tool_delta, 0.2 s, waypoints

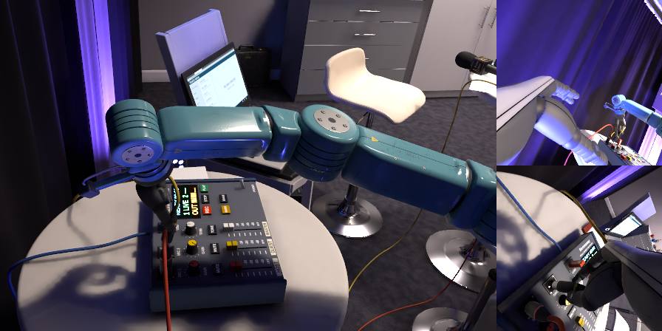R -97 504 601, 35 93 -11, -23 20 95, 7, tips 12 29 124, 16 58 126, 7 45 62. L 244 406 145, -35 13 93, 87 40 27, 96, tips 15 12 123, 21 -106 124, 4 -106 125. Camera 1533, 4 54 84, 100 -8 0

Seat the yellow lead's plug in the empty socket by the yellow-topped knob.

R500500500499499502493t504513497i503485495m500500500 L500500500
